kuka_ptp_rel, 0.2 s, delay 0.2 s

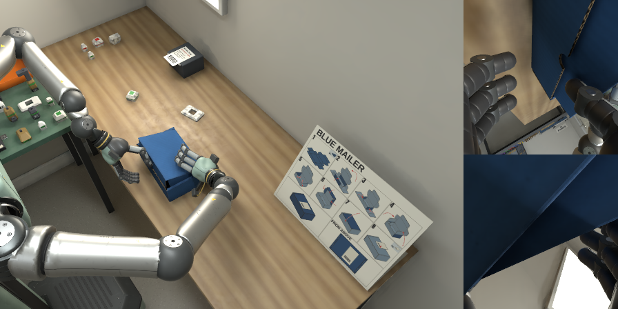R joints 80 42 -112 76 -1 46 22, 637 -71 87, 8 94 -34, -69 30 66, 73, tips 0 -46 145, 23 45 146, 0 45 147, -23 44 147. L joints 88 42 -109 129 -30 -30 -37, 471 -13 85, 39 -58 -71, 85 -7 53, 46, tips 0 33 145, 23 -31 146, 0 -31 147, -23 -31 147. Torso joints 689. Base. Camera 235 -805 1200, 37 47 -80, 79 -62 0

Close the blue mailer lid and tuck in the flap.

R: PTP_REL {A1 0.07, A2 0.08, A3 -0.55, A4 0.08, A5 0.53, A6 -0.09, A7 -1.81}
R: GRIP(72.7)
R: SET_index({index_x 0.0, index_y -1.0, index_z -0.1})
L: PTP_REL {A1 0.01, A2 -0.31, A3 0.79, A4 -4.11, A5 0.00, A6 4.08, A7 -2.12}
L: GRIP(50.6)
L: SET_thumb({thumb_x 0.0, thumb_y -1.2, thumb_z -0.4})
